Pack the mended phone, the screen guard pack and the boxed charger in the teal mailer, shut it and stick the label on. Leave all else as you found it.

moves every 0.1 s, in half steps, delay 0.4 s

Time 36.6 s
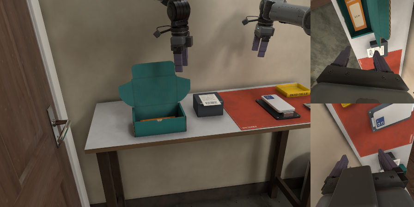C526 R616585552489599506493505400094e630535459 L518575496502600499538500592068e448484483

L462520591491522493500
L466548576490524491500
L471574557490524489500
L479594534490522489500
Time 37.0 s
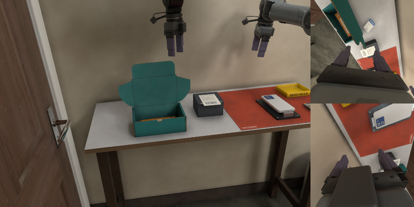C526 R616585552489599506493505400094e630535459 L512568517503600494553504585068e450475491

L484604517492520489500
L490608504492518489500
L493608495492518489500
L500608486494518489500
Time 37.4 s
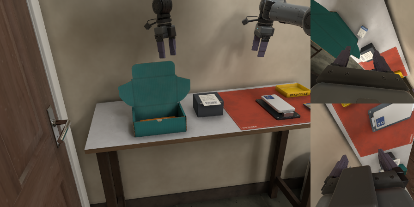C526 R616585552489599506493505400094e630536459 L505581532508599485568506573068e456480497

L503606481494518489500
L506602477494520489500
L509592478496518490500
L506556485499510496500
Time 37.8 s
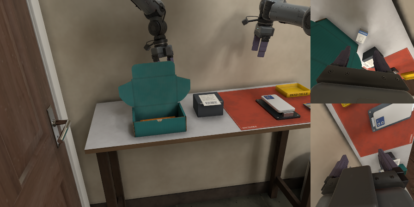C526 R616585552489599506493505400094e630536459 L504607532515596476579503561068e466492501

L501518496500504500500
hold
hold
L503524491
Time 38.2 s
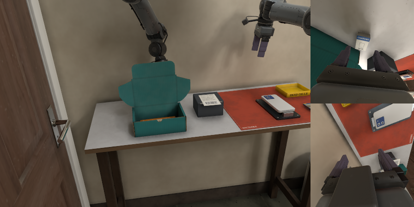C526 R616585552489599506493505400094e630536459 L505626528518594470586500551068e479504503

L506548485500502500500
L509550482
L506540487
L504534489
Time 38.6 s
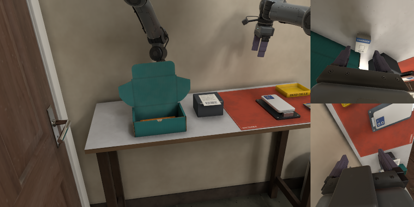C526 R616585552489599506493505400094e630536459 L505627528517594470586500550068e481505503

L506532489
L505520493
hold
hold
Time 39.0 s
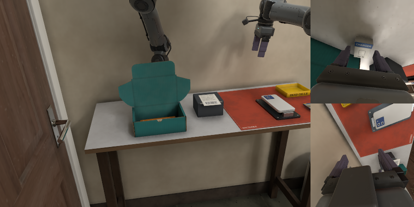C526 R616585552489599506493505400094e630536459 L506637524517594470587500549068e489512502

L498500502500500500476
hold
hold
hold
